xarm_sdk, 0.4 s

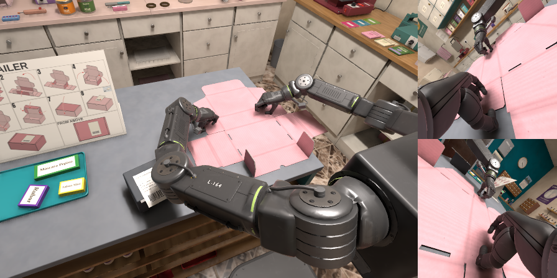R 613 -82 8, 10 31 -95, 28 90 32, 17, tips 14 18 91, 14 59 91, 5 37 63, -8 33 56, -18 33 50. L 606 158 5, 7 -19 -98, -33 92 -20, 19, tips 12 -16 93, 14 -58 92, 5 -36 63, -8 -33 55, -18 -32 50. Base. Camera 3 441 685, 60 -28 -75, -37 -93 5
right.set_servo_cartesian([612.7, -82.3, 8.1, 161.1, 0.2, 162.8])
right.set_gripper_position(177)
right.move_thumb(13.7, 18.3, 90.7)
right.move_index(14.3, 58.7, 91.2)
right.move_middle(4.8, 36.5, 62.7)
right.move_ring(-8.4, 33.5, 55.9)
right.move_little(-18.3, 33.2, 50.2)
left.set_servo_cartesian([606.4, 157.8, 5.0, -168.2, 0.1, -160.6])
left.set_gripper_position(202)
left.move_thumb(11.8, -15.6, 93.2)
left.move_index(14.5, -58.4, 91.6)
left.move_middle(4.8, -36.2, 62.8)
left.move_ring(-8.5, -33.3, 55.1)
left.move_little(-17.9, -32.5, 49.8)
base.move(0.0, 0.0, 0.0)

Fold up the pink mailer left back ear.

right.set_servo_cartesian([612.8, -81.4, -1.7, 159.9, -0.1, 163.0])
right.set_gripper_position(168)
right.move_thumb(14.1, 19.3, 90.8)
right.move_index(13.5, 58.4, 91.8)
right.move_middle(4.7, 36.6, 62.7)
right.move_ring(-8.5, 34.2, 55.5)
right.move_little(-18.1, 33.3, 50.2)
left.set_servo_cartesian([607.9, 139.2, 39.6, -167.9, -0.1, -160.6])
left.set_gripper_position(69)
left.move_thumb(15.4, -22.2, 90.1)
left.move_index(14.5, -58.5, 91.7)
left.move_middle(4.8, -36.2, 62.9)
left.move_ring(-8.5, -33.4, 54.9)
left.move_little(-17.2, -32.5, 50.3)
base.move(0.0, -0.3, 0.0)
